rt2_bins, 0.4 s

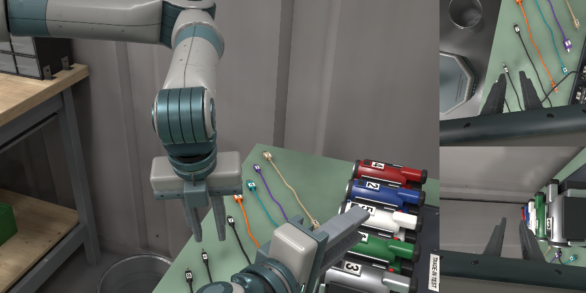R 795 242 178, 39 92 -8, -10 -4 -99, 28. L 567 255 81, 1 26 -97, 93 35 10, 28. Camera 824 -300 610, -34 79 -51, 92 39 -1

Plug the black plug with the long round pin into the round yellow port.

0 128 128 128 128 128 128 199 124 129 110 112 138 162 199
